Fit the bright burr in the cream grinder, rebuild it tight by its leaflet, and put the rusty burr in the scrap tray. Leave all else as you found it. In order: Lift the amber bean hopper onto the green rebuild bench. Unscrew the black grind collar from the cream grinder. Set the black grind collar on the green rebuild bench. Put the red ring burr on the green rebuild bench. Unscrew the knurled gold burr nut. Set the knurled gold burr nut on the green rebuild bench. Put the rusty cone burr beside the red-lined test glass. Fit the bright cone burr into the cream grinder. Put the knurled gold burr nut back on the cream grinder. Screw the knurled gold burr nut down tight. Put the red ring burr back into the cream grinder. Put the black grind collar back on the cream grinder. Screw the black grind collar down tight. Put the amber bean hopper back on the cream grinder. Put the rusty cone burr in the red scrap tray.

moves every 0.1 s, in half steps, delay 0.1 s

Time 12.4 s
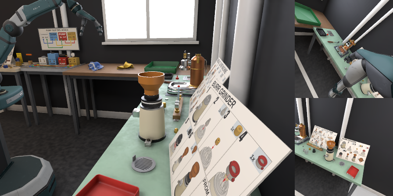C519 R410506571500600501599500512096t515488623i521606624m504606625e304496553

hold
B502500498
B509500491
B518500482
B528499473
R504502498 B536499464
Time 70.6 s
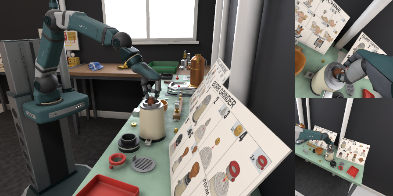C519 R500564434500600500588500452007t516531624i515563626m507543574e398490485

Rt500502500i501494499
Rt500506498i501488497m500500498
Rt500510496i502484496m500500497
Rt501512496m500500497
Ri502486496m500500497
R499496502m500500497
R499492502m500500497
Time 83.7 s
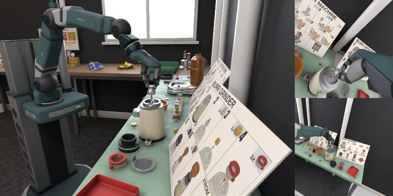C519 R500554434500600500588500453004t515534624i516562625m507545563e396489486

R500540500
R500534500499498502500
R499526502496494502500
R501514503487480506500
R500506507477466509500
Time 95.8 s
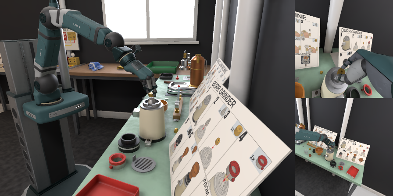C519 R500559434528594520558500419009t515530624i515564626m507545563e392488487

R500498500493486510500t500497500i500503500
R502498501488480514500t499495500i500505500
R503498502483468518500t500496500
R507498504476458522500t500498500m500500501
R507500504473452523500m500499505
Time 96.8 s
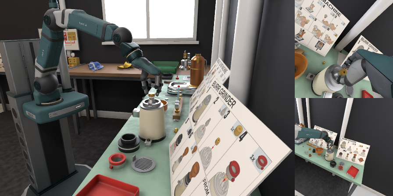C519 R501560437500600500589500455017t515525624i515570626m506542571e397489487

R467498474500508500500m500501502
R458500432500516500500
R492502425
R532502447i499490498
R563502510500494500500i500497499
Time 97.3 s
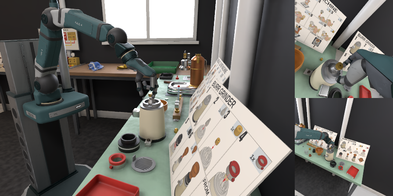C519 R496560430500600500587500450019t515524624i515572626m506544574e395489485

R556502561500486500500i500499500
R506498571498488499500t505502500
R463500550t511510500
R437500487500508500500t504505500
R442496436501516498500t501501500
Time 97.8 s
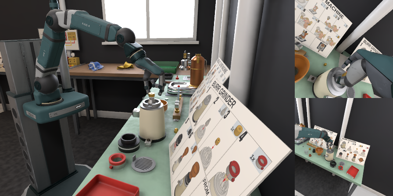C519 R502561439500600499590500456019t515523624i515569625m506544574e397489487

R492502425502514501500t499500500
R534502448502506501500i499489498
R562502512500492500500i500497499
R555502562500484500500
R506498571
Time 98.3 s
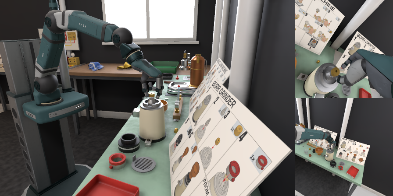C519 R503561430499600500587501451019t511523624i515568625m506544574e400492483

R465500549t512509500
R437500487500508500500t504504500
R442496436500516500500t501501500
R491502427t499500500i499498500
R534502448i499489499
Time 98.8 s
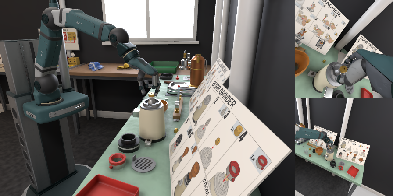C519 R497560434500600500587500451022t516525624i516578626m506544574e394488487

R562502512500492500500i500497500
R555502562500486500500i500499500
R506498571498488499500
R464500548t511509500
R437500487500508500500
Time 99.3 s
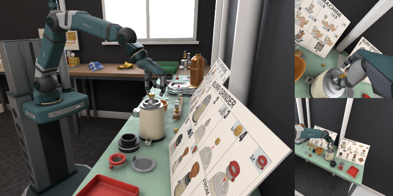C519 R505560437500600500590500455021t512521625i515569625m506544574e400491486

R443498437501516498500t501501500
R491502427502514501500
R532500447502504501500i499489499
R562500512500492500500t499500500i499497500
R558502562500486500500
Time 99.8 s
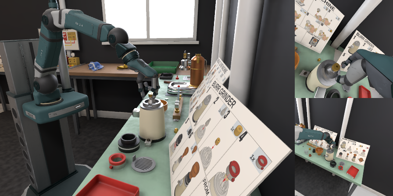C519 R499560428500600500586500449017t516524624i515570625m506544574e398491484

R506498571498488499500i500501500
R464500548498496499500t511510500
R437500487500508500500t504505500
R443498437500516500500t501501500
R491504427502514501500i499497499
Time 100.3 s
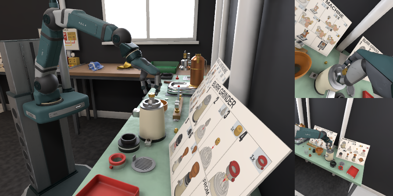C519 R499560438500600499589499454019t516525624i516572626m506544574e395488488

R533502450502504501500t499499500i499489499
R562500512500492500500i499497500
R556502561500486500500i500499500
R506498571498488499500
R464500548498496499500t510510500
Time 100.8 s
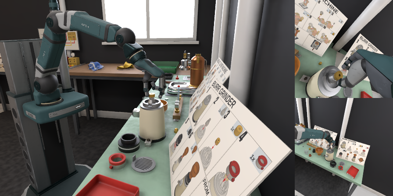C519 R504560433499600500589501454026t507516625i515569626m506544574e401492484

R437500487500508500500t504505500
R443498437501516498500t501501500
R492502425502514501500
R532502447502504501500t499499500i499489499
R562502512499492502500i499497500
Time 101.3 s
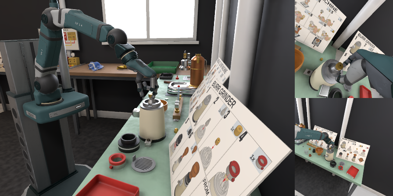C519 R497560430500600500586500449018t516525625i515572626m506544574e395489485

R557502563500484500500
R506498571
R464500548t510510500
R437500487500508500500t503505499
R443496437500516500500t501501500
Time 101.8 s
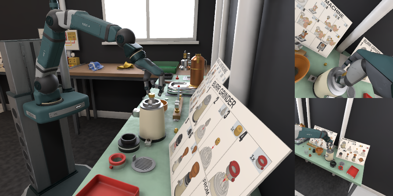C519 R502561439500600500590500455019t515523625i515569626m506544574e397489487

R492502425i499497499
R532502447t499499500i500489498
R562502512500492500500i500497499
R555502562500486500500
R506498571498488499500t504502500i500501500
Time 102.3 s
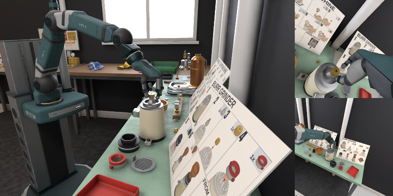C519 R503561430499600500587501451019t511522624i515569625m506544574e400492483

R464500548t511510500
R437500487500508500500t504505499
R443496437501516498500t501501500
R491502427502514501500
R533500450502504501500i499489499
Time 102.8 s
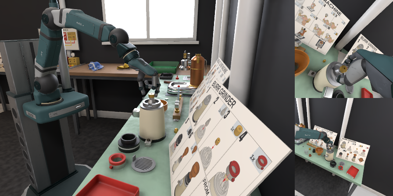C519 R497561434500600499588500452021t516525624i516578626m506544574e394488487

R562502512500492500500i500496500
R563502558500486500500i500499500
R536498555498488499500
R520502528t510511500
hold
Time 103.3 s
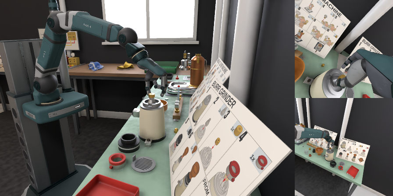C519 R507560436500600500590500456022t513519625i515569625m506544574e402492484

R499498502t501502500
Rt499500500
Rt499499500
hold
hold
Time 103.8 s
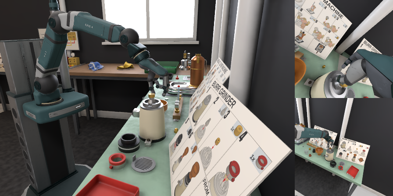C519 R508561437500600500590500456017t516525625i515569625m506544574e402492485

R502500501500500500500
hold
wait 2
R469500515
R441500521500502500500
R429496484500510500500
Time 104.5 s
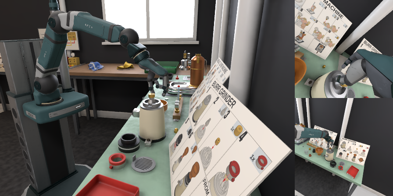C519 R506561438500600500590500456017t515524625i515569625m506544574e400491486

R445500435502516501500
R493504424
R532502444i499490499
R562500512500492500500
R556502561500486500500i500499500
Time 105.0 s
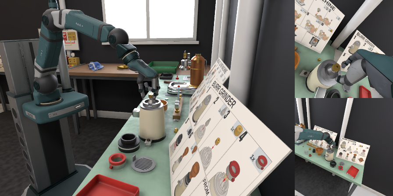C519 R499561428500600500586500449018t515524625i515570625m506544574e398491483

R506498571498488499500
R464500548t510510500
R437500487500508500500t503505499
R443498437501516498500t501501500
R493502426502514501500
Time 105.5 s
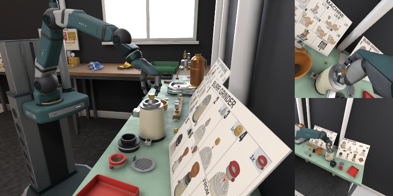C519 R499561438500600500589500454018t516525625i516572626m506544574e395488488

R532502447502504501500t499499500i499489499
R561502509499492502500i499496500
R556502561500484500500i500499500
R506498571
R463500550t511510500
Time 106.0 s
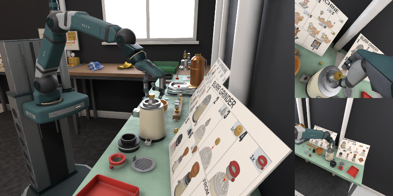C519 R505561433499600500589501454026t506516624i515569626m506544574e401492484

R437500487500508500500t504505500
R443498437500516500500t501501500
R492502425
R532502447i499489499
R561500509500492500500i499496499
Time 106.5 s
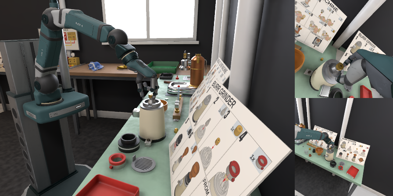C519 R497561430500600500586500450019t516525624i516572626m506544574e395489485

R555502562498486499500i499499500
R506498571498488499500
R463498552t515508501i500501500
R440500489500508500500
R443498437501516498500t501502500
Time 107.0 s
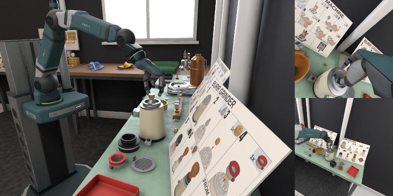C519 R502561439500600499590500456019t515523625i515569626m506544574e397490487

R492502425502514501500t499500500
R531502446502506501500i499490499
R559500508500492500500
R558502562500484500500i500499500
R519498563
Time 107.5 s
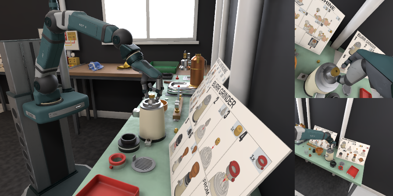C519 R503561430500600500587501451020t511522625i515569625m506544574e400492483

R487498534t513510500
R470498495500504500500
R472494474500506500500t501501500
R487496477500506500500
R495498490
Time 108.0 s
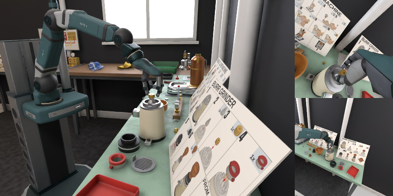C519 R501561435500600500589500454017t516525624i515569625m506544574e398490486

hold
hold
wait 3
R498500499
hold
hold
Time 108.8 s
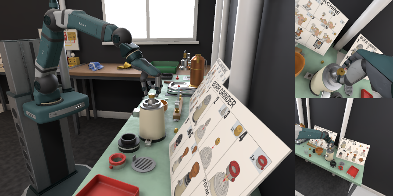C519 R500560434500600500588500452018t516524625i515569625m506544574e397490485

hold
Rt500489500i500512500
Rt500483500i500518500
hold
hold
hold
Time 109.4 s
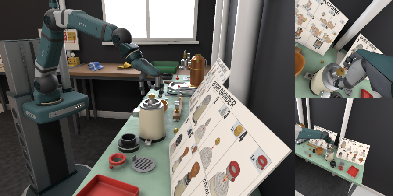C519 R500560434500600500588500452041t516509625i515586626m506544574e397490485

hold
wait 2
R500484500
R500458500
R489446481500504500500
R469454449500510500500
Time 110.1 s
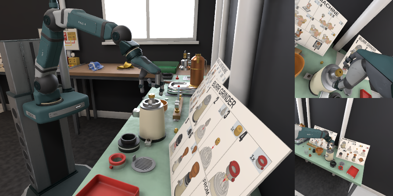C519 R500557434500600500588500452044t516507625i515587625m506544574e397490486

R450474419500518500500
R442490407500520500500
R438510405500520500500
R440526406500520500500
R442544409500520500500
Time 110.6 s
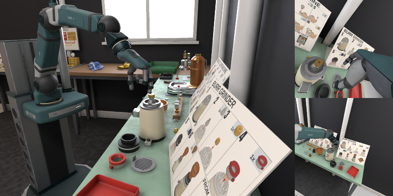C519 R489551416500600500580500440044t516507625i515587625m506544574e393489482

R446558414500518500500
R449572421499516502500
R451578425499514502500
R457582434498512499500
R466586446498510499500
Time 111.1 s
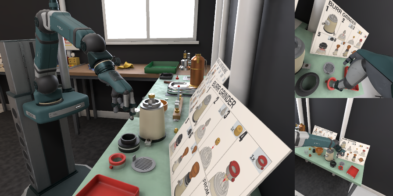C519 R476566395500600501570501429044t516507625i515587625m506544574e393492474

R477582466500506500500
R487572484500504500500
R496548495
R498524499
hold
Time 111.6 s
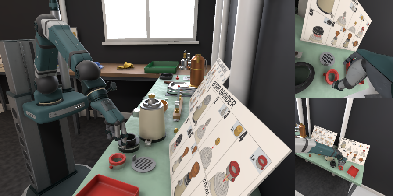C519 R471585387500600500566500425044t516507625i515587625m506544574e396497467

hold
hold
hold
R499520502
R499542502
R499552502
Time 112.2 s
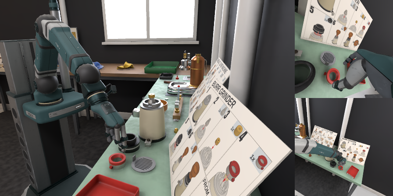C519 R471589388500600500566500425044t516507625i515587625m506544574e396497466

R500546500
R498540499
R498536499
R500522500
hold
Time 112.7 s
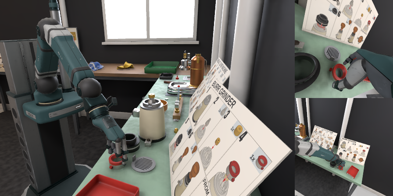C519 R471600387500600500566500425044t516507625i515587625m506544574e399500463

R500500500
hold
Rt500504500i500495500
hold
hold
Rt500503500i500495500
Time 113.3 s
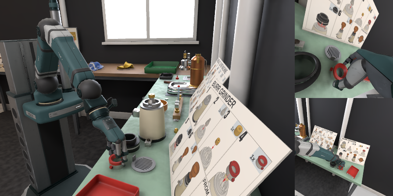C519 R471600387500600500566500425038t516511625i515583625m506544574e400501463

Rt500503500i500495500
Ri499500500
Rt500503500i500502500
Ri500495500
Rt500508499i501489499m500500497
Rt500512498i501485498
R500496500i501487498m500500497
R500484500t500514498i501486498m500500497
R500464500m500500497
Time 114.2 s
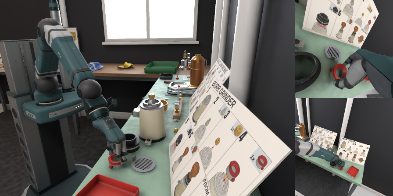C519 R471600387500600500566500425033t515513624i515578625m506544571e400501463

R499434502m500500497
R501408503m500500497
R506390509500498500500
R514384519500496500500t501514498m500500497
R523388534500492500500
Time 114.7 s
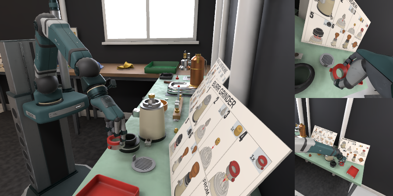C519 R472579389500600500567500425033t515514624i515578625m506544567e395495468

R529394547500490500500m500500497
R537406560500488500500
R545414570502484501500
R551428579502482501500
R556438587500482500500
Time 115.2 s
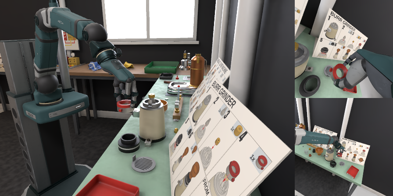C519 R480554403500600500574500433033t515514624i515578625m506544563e392490477

R560458594500480500500
R564474599500478500500
R565490602500478500500
R561500597501480498500
R544518572503486499500
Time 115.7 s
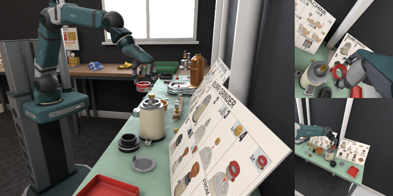C519 R496547426500600499585500448033t515514624i515578625m506544563e394489484

R526532541502492501500
R512526518
hold
hold
hold
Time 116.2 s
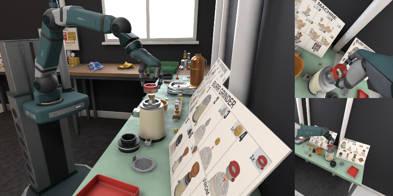C519 R500551434499600500588501453033t515514624i515578625m506544563e396489486

R500502500
R503508499
R501516498
R501524498
R498530499501502498500
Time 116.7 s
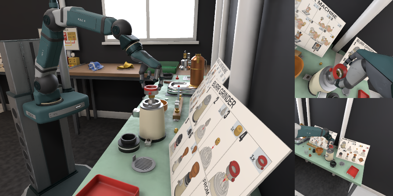C519 R501554434499600500588500453033t515514624i515578625m506544563e397490486

R500530500502504497500
R500528500504504498500
R500522500503504499500
R499516502
R498508503
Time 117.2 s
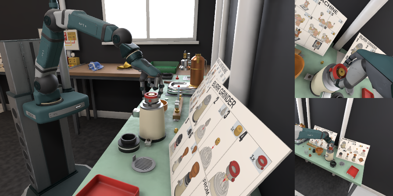C519 R501561434501600502586501450033t515514624i515578625m506544563e398490485

R502504501
R501506498t502514499m500501499
R498506496
R492506497
R498504499
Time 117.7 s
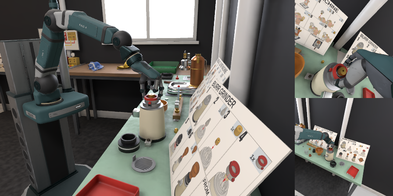C519 R501563434501600502586500450033t516514624i515578625m506545562e398490485

R506504502
R502504501
R494504501
R497502501
R504502501
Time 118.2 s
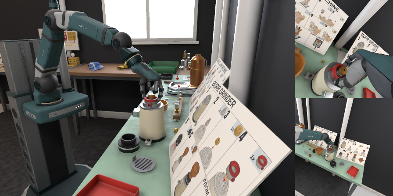C519 R500564434501600502586500450033t516514625i515579625m506545562e398490485

R503502499
R498502499
hold
hold
hold
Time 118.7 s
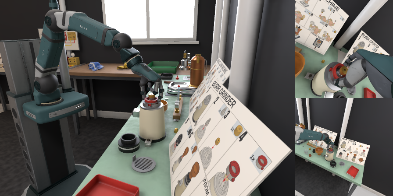C519 R501565434501600502586500450034t516513625i515579625m506545562e398491485

R500500500t500507499i501493499
Rt499500500i500499500
Rt500498500i500502500
Rt500496500i500504500
Rt500492500i500508500m500499503
Ri500508500m500499506
Rt499496500i500505500m500500507
Ri500501500m500500506
R500486500m500500506
